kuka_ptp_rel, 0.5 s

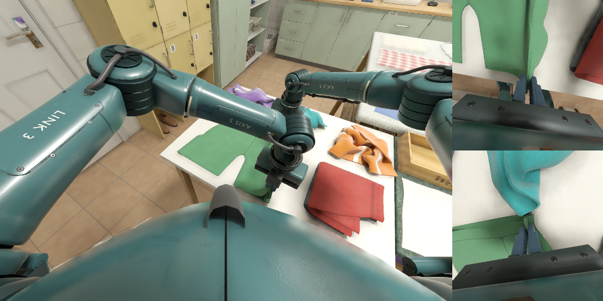R joints 89 26 -115 59 -77 68 -117, 588 -221 857, 0 1 -100, -53 -85 0, 6. L joints 93 -10 -107 90 -87 72 -113, 322 -132 896, -1 0 -100, -54 -84 0, 9. Torso joints 411. Base. Head 0 52. Camera 105 0 1332, 62 0 -78, 0 -100 0

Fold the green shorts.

R: PTP_REL {A1 1.28, A2 -0.78, A3 0.61, A4 -0.24, A5 0.42, A6 1.66, A7 0.42}
R: GRIP(4.1)
L: PTP_REL {A1 3.94, A2 7.66, A3 3.00, A4 4.80, A5 2.86, A6 2.78, A7 -3.54}
L: GRIP(4.6)
